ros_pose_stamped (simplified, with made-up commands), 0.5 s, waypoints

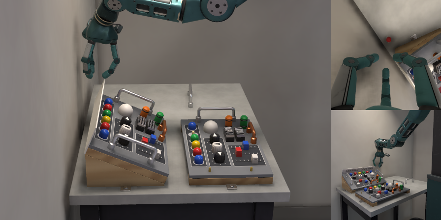R 662 152 1015, 11 14 -98, -80 60 0, 37, tips 0 -27 152, 23 13 152, -23 13 152. Base. Camera -84 1463 1546, 34 -85 -40, -93 -38 1
pose: {position: {x: 0.6616, y: 0.1518, z: 1.0153}, orientation: {x: -0.446, y: 0.891, z: 0.038, w: 0.079}}
gripper: {position: 0.0370}
thumb: {thumb_x: 0.0000, thumb_y: -0.0269, thumb_z: 0.1524}
index: {index_x: 0.0232, index_y: 0.0134, index_z: 0.1523}
middle: {middle_x: -0.0231, middle_y: 0.0133, middle_z: 0.1523}
base: {forward: 0.0000, left: 0.0000, turn_left: 0.000}

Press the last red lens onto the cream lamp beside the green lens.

pose: {position: {x: 0.6617, y: 0.1519, z: 0.9041}, orientation: {x: -0.446, y: 0.891, z: 0.038, w: 0.079}}
gripper: {position: 0.0373}
thumb: {thumb_x: 0.0000, thumb_y: -0.0271, thumb_z: 0.1520}
index: {index_x: 0.0236, index_y: 0.0135, index_z: 0.1521}
middle: {middle_x: -0.0234, middle_y: 0.0134, middle_z: 0.1524}
base: {forward: -0.0002, left: 0.0000, turn_left: 0.000}
